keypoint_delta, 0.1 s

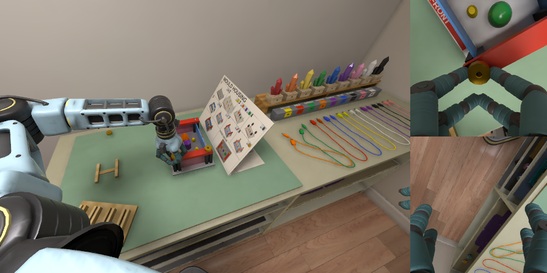R 473 329 104, 0 100 0, -76 0 65, 112, tips 19 -66 131, 19 66 131, -19 66 131, -19 -66 131. L -121 488 366, 0 100 0, 97 0 -25, 21, tips 19 19 130, 19 -18 131, -19 -5 126, -19 5 126. Base. Head 27 45. Camera 603, 0 71 70, 100 0 0

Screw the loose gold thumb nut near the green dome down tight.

R500500500i500500500m500500500r500500500 L490499506477499490523499510t500474488i500539477m500523485r500477485 B500500500
